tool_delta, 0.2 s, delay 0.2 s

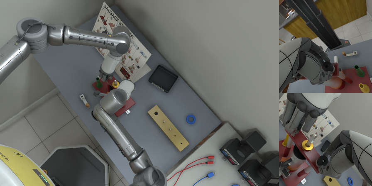R -4 1079 348, 1 100 -1, 48 0 88, 13, tips 15 29 134, 17 69 135, 7 47 78, -11 43 70. L -87 1079 449, 0 100 1, 48 -1 88, 22, tips 16 -32 134, 25 -72 135, 7 -69 134, -11 -43 70. Base. Camera 1340, 6 95 31, 100 -7 0

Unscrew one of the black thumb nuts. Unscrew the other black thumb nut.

R500499499499501402487t502522494i503481494m500500495r500500496 L500500499501500401484t502481493i499509498m499509497r500500496 B500500500
